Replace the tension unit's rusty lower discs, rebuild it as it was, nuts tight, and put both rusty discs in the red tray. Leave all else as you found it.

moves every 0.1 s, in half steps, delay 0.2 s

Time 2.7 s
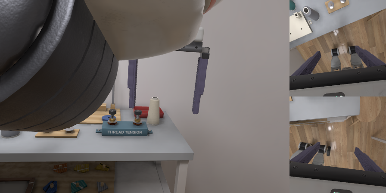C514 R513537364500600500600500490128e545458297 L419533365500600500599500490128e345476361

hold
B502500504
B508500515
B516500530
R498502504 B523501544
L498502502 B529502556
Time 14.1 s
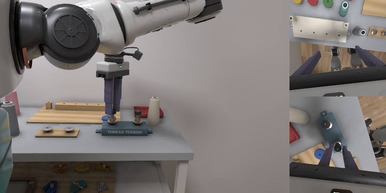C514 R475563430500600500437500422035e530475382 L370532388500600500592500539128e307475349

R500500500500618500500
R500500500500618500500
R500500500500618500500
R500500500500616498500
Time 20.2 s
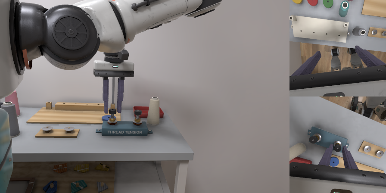C514 R475563430500600500403500478034e529473382 L370532388500600500592500539128e307476349

R500500500500618500500
R500500500500618500500e482472501
R500500500500616498500
R500500500500616500500
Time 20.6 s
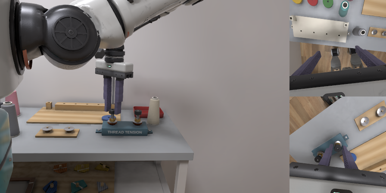C514 R475563430500600500429500571034e525465382 L370532388500600500592500539128e307475349

R500500500500618500500
R500500500500618500479
R500500500500616500500
R498500500500600500500
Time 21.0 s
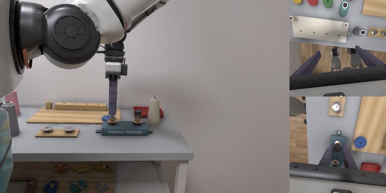C514 R475563430500600500500500600034e520459382 L370532388500600500592500539128e307475349

R500500500500518500500
R500500500500430500500e530530500
R500500500500390500500
R500500500500382500500
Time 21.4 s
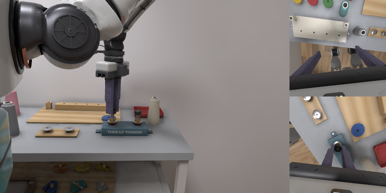C514 R475563430500600500527500596025e517456382 L370533388500600500592500539128e307475349

R502500500500382500500
R502500502500382500500
R500500502500382500500
R500500502500382500500
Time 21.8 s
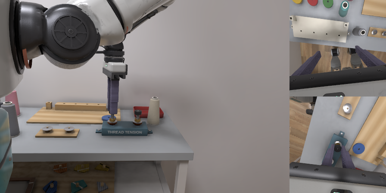C514 R475563430500600500441500581025e524464382 L370532388500600500592500539128e307475349

R500500502500384500500
R500500502500384500500
R500500502500382500500
R500500502500382500500
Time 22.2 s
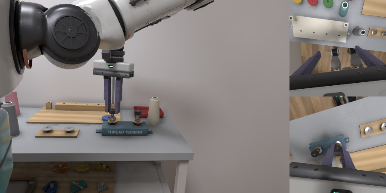C514 R475563429500600500400500505025e528471382 L370532388500600500592500539128e307475349

R500500502500382500500
R498500502500382500500
R498500502500382500500
R498500502500382500500
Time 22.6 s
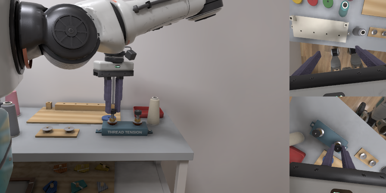C514 R475563430500600500434500425025e531477382 L370532388500600500592500539128e307475349

R498500502500382500500
R498500500500384500500
R498500500500384500500
R498500500500382500500
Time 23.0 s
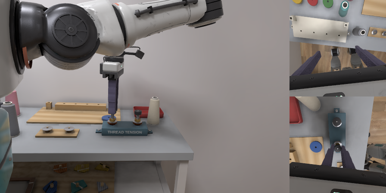C514 R475563430500600500507500400025e531479382 L370532388500600500592500539128e307475349

R498500500500382500500e504516502
R498500500500382500500
R498500500500382500500
R498500498500382500510
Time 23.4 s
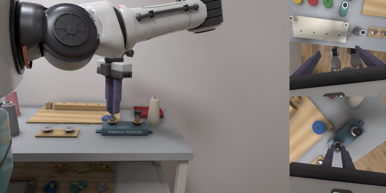C514 R475563430500600500588500452025e533483383 L370533388500600500592500539128e307476349

R500500498498382500500
R500500498498398500500
R500500498500482500500
R500500500500570500500e502500498
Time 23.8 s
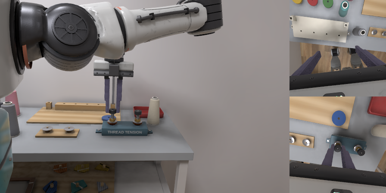C514 R475563430500600500594500535035e533484383 L370532388500600500592500539128e307475349

R500500502500610500500
R500500502500618500500
R500498500500618500500
R500500500500618500500e500494498
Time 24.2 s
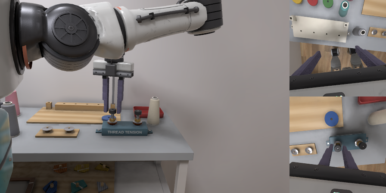C514 R475563430500600500594500467035e532483383 L370532388500600500592500539128e307476349

R500500500500618500500
R500500500500618500500
R500500500500618500500
R500500500500618500500e498492498
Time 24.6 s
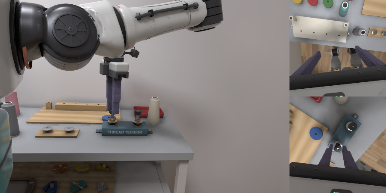C514 R475562430500600500543500410035e532482383 L370532388500600500592500539128e307476349

R500500500500618500500
R500500500500616500500
R498500500500616500500
R500500500500618500500
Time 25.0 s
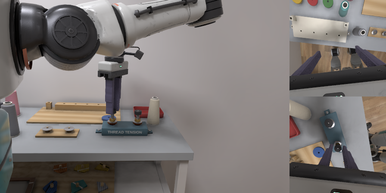C514 R475563430500600500456500410035e531479382 L370532388500600500592500539128e307476349

R500500500502618498500
R500500500500618498500
R500500500500618500500e492480499
R500500500500618500500
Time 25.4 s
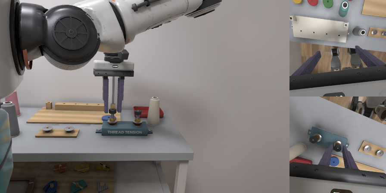C514 R475563430500600500401500489035e528472382 L370532388500600500592500539128e307476349

R500500500500616500500
R500500500500616500500
R500500500500618500500
R500500500500618500500
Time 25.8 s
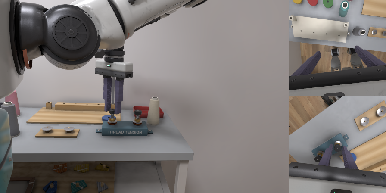C514 R475563430500600500429500571035e525466382 L370532388500600500592500539128e307476349

R500498500500616500500
R500498500500616498478
R500500500500618498500
R500500500500610500500e470468500
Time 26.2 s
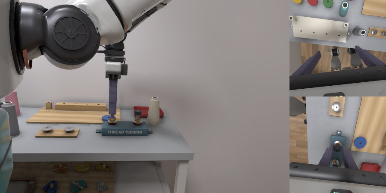C514 R475562430500600500511500599035e519458382 L370532388500600500592500539128e307476349

R500500498500568500500
R500500500
hold
hold
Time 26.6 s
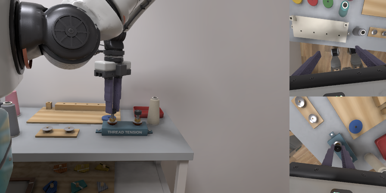C514 R475563430500600500560500580024e514453382 L370532388500600500592500539128e307475349

hold
R500500500500500500500
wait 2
R500500500500450500500
R500500500500400500500
R500500500500384500500
R500500500500384500500
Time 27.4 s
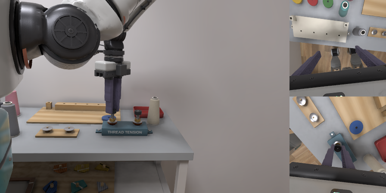C514 R475563430500600500547500588024e516455382 L370533388500600500592500539128e307475349

R500500500500384502500
R500500500500382502500
R500500502500382500500
R500500502500382500500
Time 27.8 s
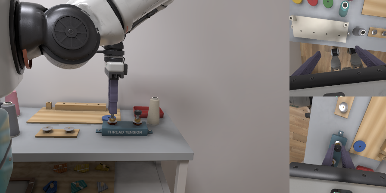C514 R475562430500600500451500587024e525465382 L370532388500600500592500539128e307475349

R500500502500382500500
R500500502500384500500
R500500502500384500500
R500500502500382500500
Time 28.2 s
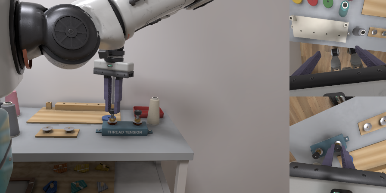C514 R475562430500600500401500516024e528472382 L370532388500600500592500539128e307475349

R500500502500382500500
R500500502500382500500
R500500502500382500500
R498500502500382500500
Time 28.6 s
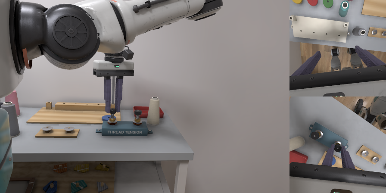C514 R475562430500600500426500433024e531477382 L370532388500600500592500539128e307475349

R498500502500382500500
R498500500500384500500
R498500500500384500500e506520502
R498500500500382500500
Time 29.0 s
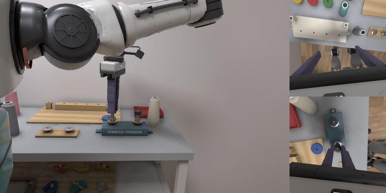C514 R475562430500600500507500400024e532480383 L370532388500600500592500539128e307475349

R498500500500382500500
R498500500500382502500
R500500500500382502500
R500500500500382500511
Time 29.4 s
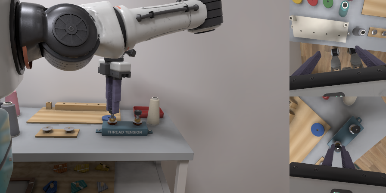C514 R475562430500600500582500443024e533483383 L370532388500600500592500539128e307476349

R500500500500382500500
R500500500500398500500
R500500500500478500500
R498500500500562500500
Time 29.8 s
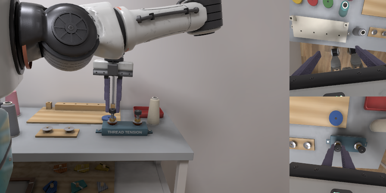C514 R475562430500600500598500517024e533484383 L370532388500600500592500539128e307476349

R500500500500600500500e502500498
R500500500500608500500
R500500500500610500500
R500500500500608500500
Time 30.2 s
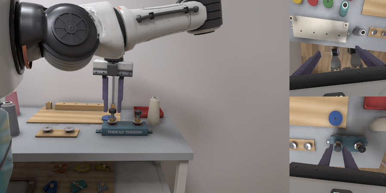C514 R475562430500600500600500494035e533484383 L370532388500600500592500539128e307476349

R500500500500608500500
R500500500500608500500e500500500
R500500500500608500500
R500500500500608500500
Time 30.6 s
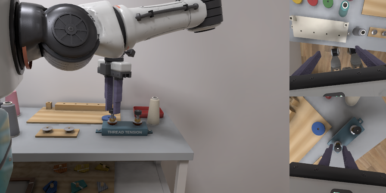C514 R475562430500600500554500416035e532482383 L370532388500600500592500539128e307476349

R500500500502608500500
R500500500502608500500
R500500500500608500500
R500500500500608500500
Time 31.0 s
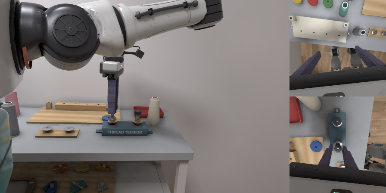C514 R475562430500600500485500401035e532480382 L370532388500600500592500539128e307475349

R500500500500608500500
R500500500500608500500
R500500502500608500500
R500500500500608500500
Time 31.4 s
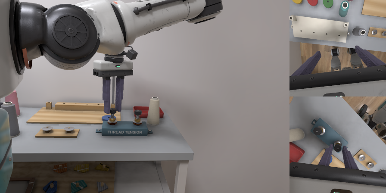C514 R475562430500600500417500444035e530476382 L370532388500600500592500539128e307476349

R500500500500606500500
R500500498500606500478
R500500500500608500500
R498498500500594500500
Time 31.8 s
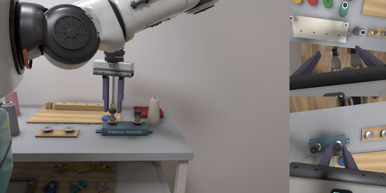C514 R475562430500600500405500532035e527470382 L370532388500600500592500539128e307476349

R500498500500516500500
R500500500500434500500
R500500500500400500500
R500500500500394500500
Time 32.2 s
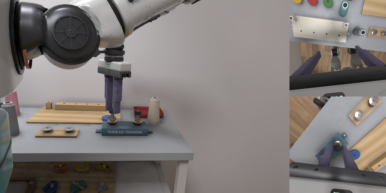C514 R475562430500600500427500568035e526467382 L370532388500600500592500539128e307476349

R500498500500392500500
R500498500500392500500
R500498500500392500500
R500498500500392500500
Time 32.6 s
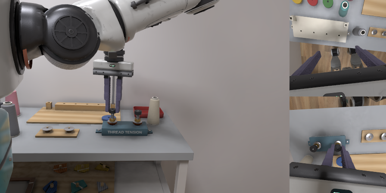C514 R475562430500600500400500496024e529472382 L370532388500600500592500539128e307476349

R500498500500392500500
R500498500500392500500
R500496500500392500500
R500496500500392500500
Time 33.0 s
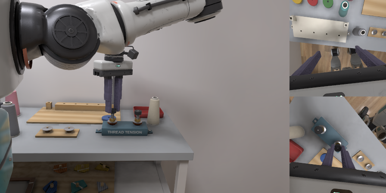C514 R475562430500600500444500417024e531478382 L370532388500600500592500539128e307476349

R500496500500392500500
R500496500500392500500e506520502
R500496500500392500500
R500494500500392500500
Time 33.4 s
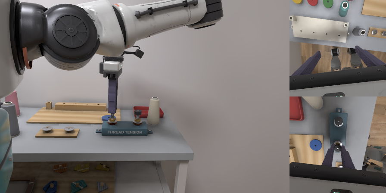C514 R475562430500600500522500403024e532482383 L370532388500600500592500539128e307475349

R500494500500392500500
R500494502500392500500
R500494502500392500500
R500494502500392500500
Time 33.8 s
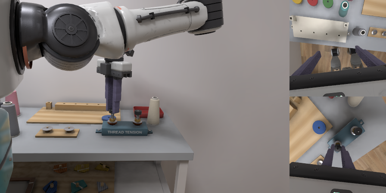C514 R475562430500600500587500450024e533484383 L370532389500600500592500539128e307475349

R500494500500392500500
R500500500500400500500
R500500500500438500500
R500500500500478500500
